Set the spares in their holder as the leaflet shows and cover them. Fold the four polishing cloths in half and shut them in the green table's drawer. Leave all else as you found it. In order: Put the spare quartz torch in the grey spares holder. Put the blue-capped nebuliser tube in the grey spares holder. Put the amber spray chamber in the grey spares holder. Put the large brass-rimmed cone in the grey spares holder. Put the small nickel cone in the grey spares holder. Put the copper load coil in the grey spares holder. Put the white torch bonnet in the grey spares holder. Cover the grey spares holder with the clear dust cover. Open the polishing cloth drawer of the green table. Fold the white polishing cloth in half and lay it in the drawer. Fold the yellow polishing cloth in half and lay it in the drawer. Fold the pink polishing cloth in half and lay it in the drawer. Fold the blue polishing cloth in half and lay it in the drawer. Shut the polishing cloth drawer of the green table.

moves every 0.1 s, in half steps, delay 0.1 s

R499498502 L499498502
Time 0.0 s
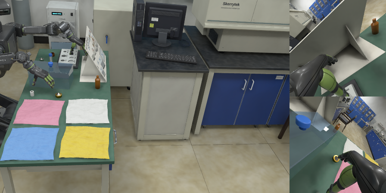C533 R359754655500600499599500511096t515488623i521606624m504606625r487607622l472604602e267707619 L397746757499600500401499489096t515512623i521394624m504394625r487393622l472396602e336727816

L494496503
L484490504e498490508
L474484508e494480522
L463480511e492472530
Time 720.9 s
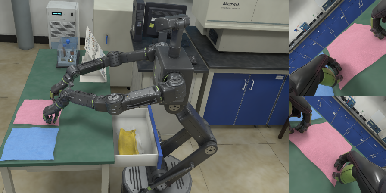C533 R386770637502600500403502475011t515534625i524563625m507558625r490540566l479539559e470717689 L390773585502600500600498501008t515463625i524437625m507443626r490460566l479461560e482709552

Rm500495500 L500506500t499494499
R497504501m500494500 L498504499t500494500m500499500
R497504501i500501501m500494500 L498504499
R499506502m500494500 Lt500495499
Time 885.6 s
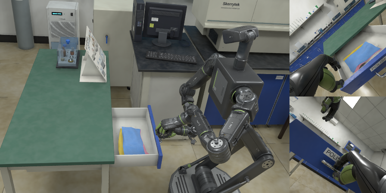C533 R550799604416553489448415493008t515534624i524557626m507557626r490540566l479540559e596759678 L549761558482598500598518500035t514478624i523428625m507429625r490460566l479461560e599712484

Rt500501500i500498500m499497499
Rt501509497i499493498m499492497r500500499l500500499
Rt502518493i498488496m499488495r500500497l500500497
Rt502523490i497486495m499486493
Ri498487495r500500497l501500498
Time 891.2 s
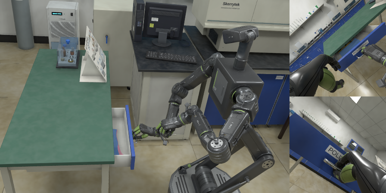C533 R506801599417555489446416493000t515540623i523548623m506545622r490543556l478541551e581753665 L549761558482598500598518500035t514478624i523428625m507429625r490460566l479461560e599712484

R462494498
R463494499
R464494498
R462494498
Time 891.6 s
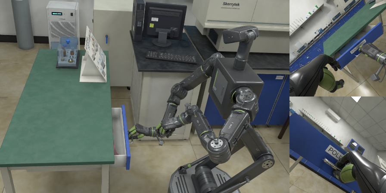C533 R499801598417555489445417493000t515540623i523548623m506545622r490543556l478541551e579752662 L549761558482598500598518500035t514478624i523428625m507429625r490460566l479461560e599712484

R462494498
R463494499
R464494498
R463494499
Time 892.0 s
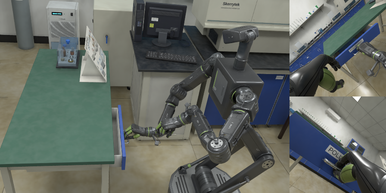C533 R493801597417555489445417493000t515540623i523548623m506545622r490543556l478541551e577751658 L549761558482598500598518500035t514478624i523428625m507429625r490460566l479461560e599712484

R464494498499502497500
R468494500
R472494500
R478494501
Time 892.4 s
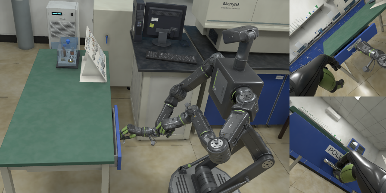C533 R487801596418556489445417493000t515540623i523548623m506545622r490543556l478541551e576750653 L549761558482598500598518500035t514478624i523428625m507429625r490460566l479461560e599712484

R486494501
R490494501
hold
R492494502
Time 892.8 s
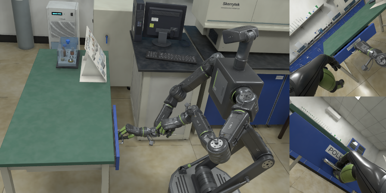C533 R485801596418556489445417493000t515540623i523548623m506545622r490543556l478541551e576750651 L549761558482598500598518500035t514478624i523428625m507429625r490460566l479461560e599712484

hold
R490494501
R487494502
R486494501
R486494501
R486494501
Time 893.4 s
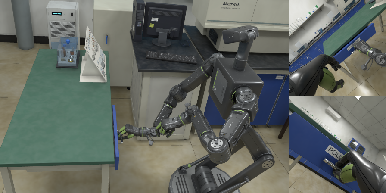C533 R485801596418556489445417493000t515540623i523548623m506545622r490543556l478541551e576749650 L549761558482598500598518500035t514478624i523428625m507429625r490460566l479461560e599712484

R486494501
R486494501
R486494501
R486494501
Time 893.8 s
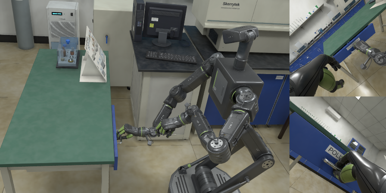C533 R483801596418556489445417493000t515540623i523548623m506545622r490543556l478541551e575749649 L549761558482598500598518500035t514478624i523428625m507429625r490460566l479461560e599712484

R486494501
R487494502
R487494502
R486494501
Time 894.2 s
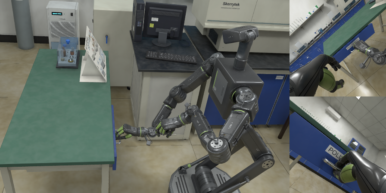C533 R482801595418556489445417493000t515540623i523548623m506545622r490543556l478541551e575749647 L549761558482598500598518500035t514478624i523428625m507429625r490460566l479461560e599712484

R486494501
R486494501
R486494501
R487494502
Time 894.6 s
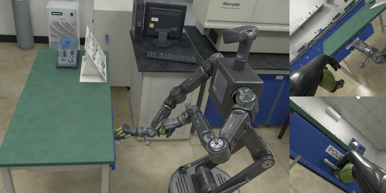C533 R480801595418556489445417493000t515540623i523548623m506545622r490543556l478541551e575748645 L549761558482598500598518500035t514478624i523428625m507429625r490460566l479461560e599712484

R487494502
R486494501
R486494501
R486494501
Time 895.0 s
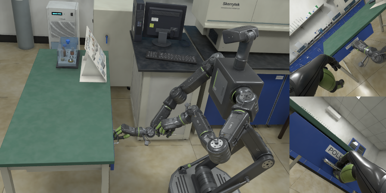C533 R479801595418556489445417493000t515540623i523548623m506545622r490543556l478541551e575748642 L549761558482598500598518500035t514478624i523428625m507429625r490460566l479461560e599712484

R487494502
R487494502
R487494502
R485494503
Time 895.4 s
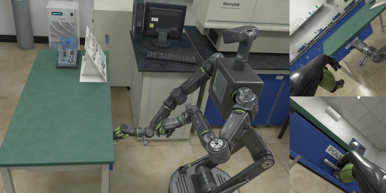C533 R477801595418556489445417493000t515540623i523548623m506545622r490543556l478541551e575747639 L549761558482598500598518500035t514478624i523428625m507429625r490460566l479461560e599712484

R485494503
R487494502
R486492504i498493497e510490455
R485492503e508490458
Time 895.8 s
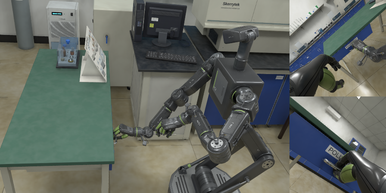C533 R476801595418556489445417493000t515540623i522547623m506544622r490543556l478541551e576746633 L549761558482598500598518500035t514478624i523428625m507429625r490460566l479461560e599712484

R499500502500500500500e495502513
Re490504529
Rt503524490
Rm499495497
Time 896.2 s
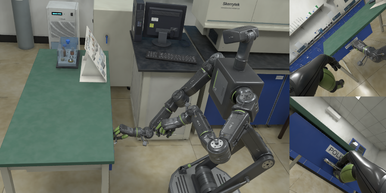C533 R476801594417555489445416493000t515540623i522547623m506545622r490543556l478541551e577746632 L549761558482598500598518500035t514478624i523428625m507429625r490460566l479461560e599712484

hold
R496496502
Rt503522490
R498496503t502512494i500501499m501502499r500499502l500499501
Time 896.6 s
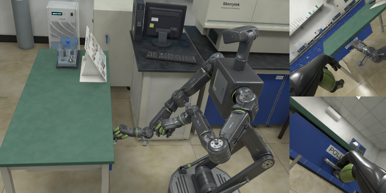C533 R476801594417555489445417493000t515541623i522547624m505545622r490543556l478541551e577747632 L549761558482598500598518500035t514478624i523428625m507429625r490460566l479461560e599712484

R500494504t501494500i501510501m500516503r500498506l500499503
R502494504t500483501i503521502m501521503r500497507l500499505
R502494504t500483502i501516502m501520504r500499507l500499504
R501492505t500488501i501519502m501523504
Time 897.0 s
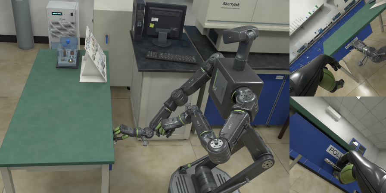C533 R476801594418556489445417493000t515539623i522552623m505548621r490541560l478540553e576747636 L549761558482598500598518500035t514478624i523428625m507429625r490460566l479461560e599712484

R500490504i501518502m502525504r500500502l500500502
R498490503i501517502m502525504r500500501
R495490504i501515501m502523503r500500501l501500502
R495490504i501513501m501520503
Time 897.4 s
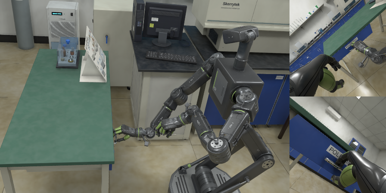C533 R479802594418556489445417493027t515524624i523567624m506566623r490540565l478540557e576748640 L549761558482598500598518500035t514478624i523428625m507429625r490460566l479461560e599712484

R495490504i501512501m501518503
R495490504i501509502l500500501
R495492504i502508502m500513503
R497492505i502507502
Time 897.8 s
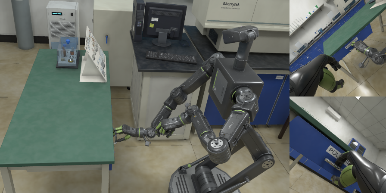C533 R480801594418555489445417493035t515523624i523574625m507574624r490540566l479540559e576748643 L549761558482598500598518500035t514478624i523428625m507429625r490460566l479461560e599712484

R498492503i502506501m500510503
Ri501505501
Ri501503500m500507502
Rm500506502
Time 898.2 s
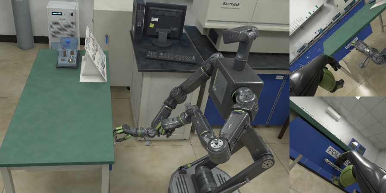C533 R480801594418555489445417493037t515523624i524574626m507576626r490540566l478540559e575749644 L549761558482598500598518500035t514478624i523428625m507429625r490460566l479461560e599712484

Ri500502500m500505502
R497496505t500501500i499500500m500503501 Li500499500m500499500
R501494505t500507499i499495500m500497499r500500498l501500499
R509492505t500499500i500497500r500500499l500499501 Lt501501500i500499500m500498500
R518490506r500500501 Li500499500
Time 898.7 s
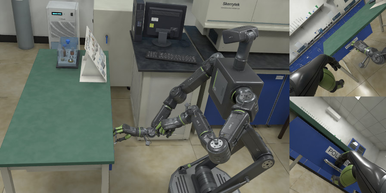C533 R480800594417555489445417493035t515524624i524574626m506574626r490540566l478540559e575748645 L549761558482598500598518500035t514478624i523428625m507428625r490460566l479461560e599712484

R526486506t500494501i500502500m500501500r500500501l500500501 Lt500503500i500498500m500498500
R534482506t500496500m500501500 Lt500502500
R536482505t500495500i500504500m500504500 L502498501t500504500i500496500m500496500
R535480507m500503500 L501498498
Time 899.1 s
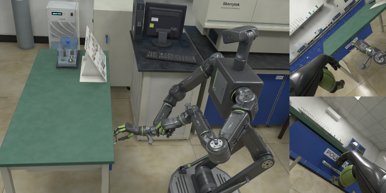C533 R485797595418556489445417493036t515522625i524573626m506573625r490540566l479539560e575749654 L549761558482598500598518500040t515481624i524426625m507426625r490460566l479461560e599712484

R533480507501500498500t500495500i500505500m500505500 Lt500505500i500495500m500495500
R533480510500500496500t500496500 L502498497
R533478510500500496500t500494500i500506500m500505500e500494539 Lt500505500i500495500m500495500
R532478512501500494500m500504500 L504498498501498503500
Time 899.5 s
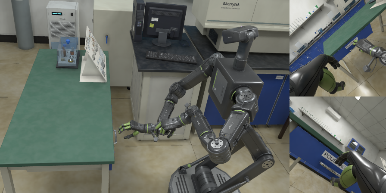C533 R493794597419557490443418493046t515516624i524578626m506578625r490540566l479539560e577750663 L549761558482598500598518500050t515485624i524421625m507420626r490460566l479461560e600712483

R532478512501500494500t500494500i500505500m500505500 L502498497t500505500i500495500m499495500
R533478515501500491500i500504500m500504500 L503498495
R533478515501500491500t500494500i500505500m500506500 L503496495499500502500t500505500i500495500m500495500
R530480515501500491500i500504500 L502498497498498503500t500504500
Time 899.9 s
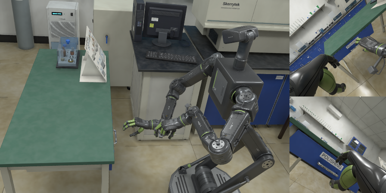C533 R500789599422562490439421492059t515510624i524584626m506584625r490540566l479539560e578749672 L549761557481598500598519501060t515490624i524415625m506415626r490460566l479461560e601712482

R530480515502500492500t500495500i500505500m500505500 L502498497t500505500i500496500m500496500
R530480515502500492500 L502498497501500503500i500497500
R530482515501500491500t500496500i500504500m500504500 L502498497501500503500t500504500i500496500m500496500
R530482515501500491500e503488527 L503498495
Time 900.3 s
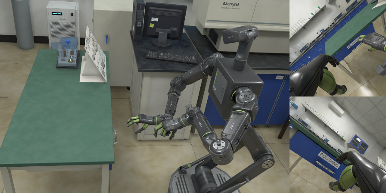C533 R507786603426567491434426491070t515504624i524589626m506590625r490540566l479539560e579748679 L549761556479598500598521502070t515496624i524411625m506410626r490460566l479461560e602712482

R531480518501500494500t500496500i500504500m500504500e501488526 L502498497499498502500t500504500i500496500m500496500
R529482517502500492500 L502498497
R531484518501500491500t500496500i500504500m500504500 Lt500504500i500496500m500496500
R530482520501500491500 L502498497501500503500i500498500
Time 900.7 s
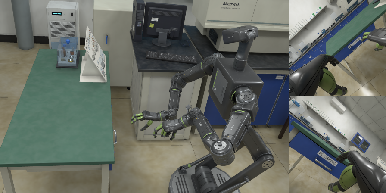C533 R514782606431572492429430490079t515500624i524594626m507594625r490540566l479539560e580746685 L549761554478598499598522503079t515500624i524406625m506406626r490460566l479461560e603712481

R529482522502500489500t500496500i500503500m500504500 L502498497t500504500i500497500m500497500
R529482522502498489500 L504498498499498502500
R529484522501498491500t500497500i500503500m500503500 L502498497499498502500t500504500i500496500m500497500
R528484523501500491500 Lm500497500
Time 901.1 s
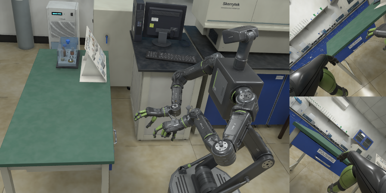C533 R520779611437577492424436489087t515495624i524598626m507598625r490540566l479539560e582743692 L549761554477597499597523503087t515504624i524402625m506403626r490460566l479461560e604713480

R528484523502500489500t500497500i500503500m500503500e503480527 L502498497t500503500i500497500m500496500
R528484523503498488500m500503500 L502498497501498503500
R527484525503498488500t500497499i499503499m500504500 L502498497t501503500i500497500m500496500
R528484528502498489500 L504498498
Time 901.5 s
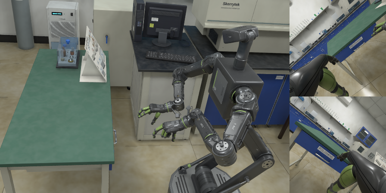C533 R527776616443582492419443488094t515492624i524602626m507601625r490540566l479539560e583739698 L549761553476597499597524504095t514508624i524398625m506398626r490460566l479461560e605712480

R527484525502498489500t501497499i500503499m500503500 L504498498499500502500t500503499i500497499m500497499
R524486523502500489500 Lm500498500
R520488521501500491500t500498500i500505499m500502500 L501498498501498503500m500498500
R516492516500500493500i500503499 Lt500501500
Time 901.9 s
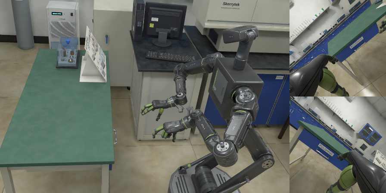C533 R532774621450587493415450486096t515489623i524603625m507605625r490540566l479539560e586736704 L550761552475597499597525504096t515511623i524395624m506395625r490460566l479461560e605713480

R511494509500498496500 L501498498
R507496504
R503498502501500498500
R502498501 L503498499
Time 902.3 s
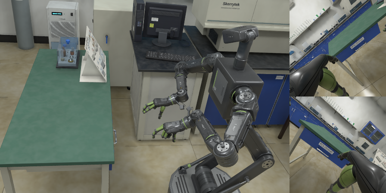C533 R535773623454588492413453486096t515488623i524606624m507606625r490540566l479539560e587733707 L549761552474597499596526505096t515512623i524394624m506394625r490460566l479461560e606713479

hold
hold
hold
hold
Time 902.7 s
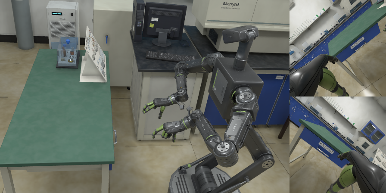C533 R535773623454589493413454486096t515488623i524606624m507606625r490540566l479539560e587733707 L550761552474597499596526505096t515512623i524394624m506394625r490460566l479461560e606713479

hold
hold
hold
hold
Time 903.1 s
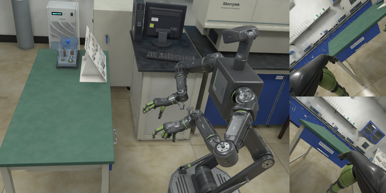C533 R535773623454589493413454486096t515488623i524606624m507606625r490540566l479539560e587733707 L550761552474597499596526505096t515512623i524394624m506394625r490460566l479461560e606713479

hold
hold
hold
hold
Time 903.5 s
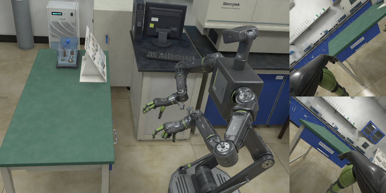C533 R535773623454589493413454486096t515488623i524606624m507606625r490540566l479539560e587733707 L550761552474597499596526505096t515512623i524394624m506394625r490460566l479461560e606713479

done
